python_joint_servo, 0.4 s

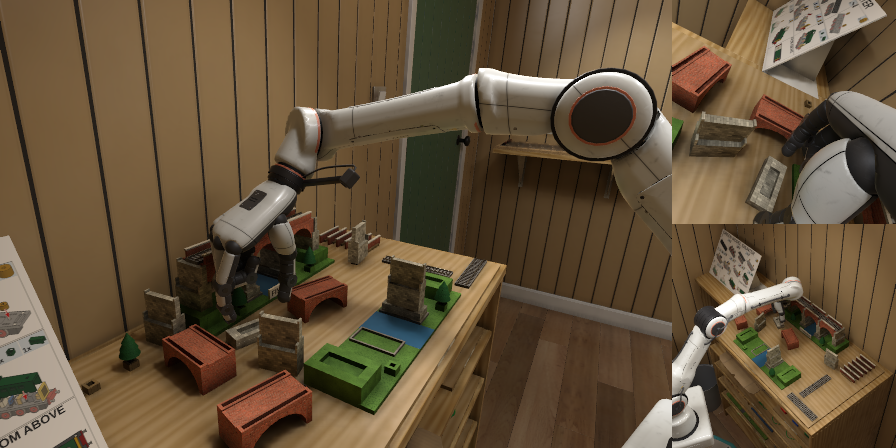R joints -22 37 66 14 81 -105, 633 379 75, -2 -1 -100, -5 100 -1, 53, tips 22 15 177, 22 115 178, 9 62 104, -14 57 92, -30 56 83. Torso joints 423. Base. Camera 72 667 417, 74 -59 -32, -62 -79 2
arm.servo_j([-0.389, 0.646, 1.153, 0.248, 1.420, -1.831])
arm.gripper.move(0.053)
arm.move_thumb(0.022, 0.015, 0.177)
arm.move_index(0.022, 0.115, 0.178)
arm.move_middle(0.009, 0.062, 0.104)
arm.move_ring(-0.014, 0.057, 0.092)
arm.move_little(-0.030, 0.056, 0.083)
torso.move(0.423)
base.move(0.000, 0.000, 0.000)

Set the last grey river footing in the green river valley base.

arm.servo_j([-0.397, 0.649, 1.189, 0.301, 1.340, -1.826])
arm.gripper.move(0.057)
arm.move_thumb(0.021, 0.013, 0.176)
arm.move_index(0.021, 0.119, 0.178)
arm.move_middle(0.009, 0.063, 0.105)
arm.move_ring(-0.014, 0.057, 0.094)
arm.move_little(-0.030, 0.056, 0.084)
